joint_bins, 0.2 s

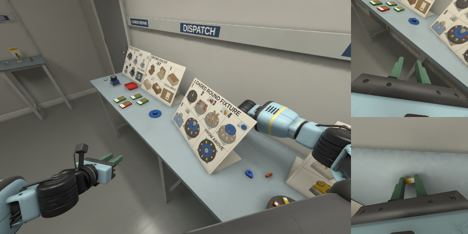R joints 77 51 -77 68 54 -66 -113, 592 -500 24, 31 -30 -90, -68 -73 1, 25. L joints 81 57 -98 132 8 -54 -102, 457 156 120, 76 -34 -55, -41 -91 0, 32. Torso joints 498. Base. Head -12 40. Camera 123 -18 572, 75 -16 -64, -21 -98 0

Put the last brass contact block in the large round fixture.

130 130 129 131 129 125 128 0 128 128 128 128 128 128 128 74 128 128 128 128 128 128
